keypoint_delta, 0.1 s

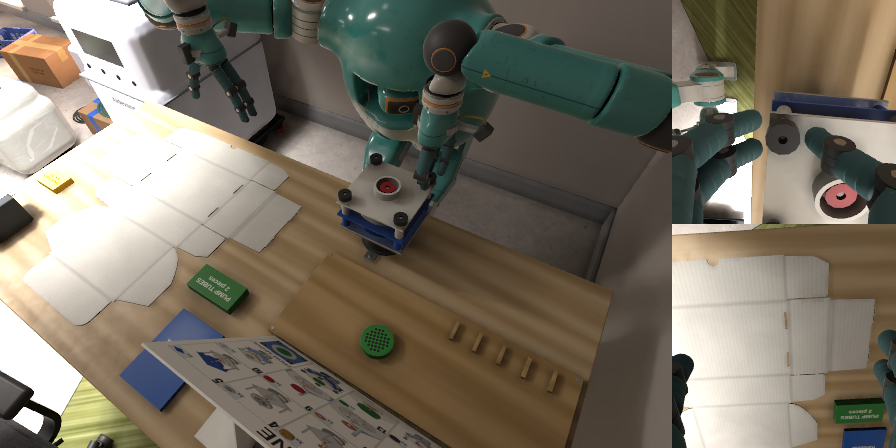R -262 449 709, 0 100 0, 83 0 -56, 126, tips 0 -75 146, 12 74 147, -12 74 147. L 137 514 538, 0 100 0, -52 0 -85, 30, tips 0 24 145, 12 -24 147, -12 -23 147. Base. Camera 1406, -5 77 64, 100 7 0

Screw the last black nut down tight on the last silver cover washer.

R500500500 L500500501523500488478500512t500499500i500501500m500500500 B500500500
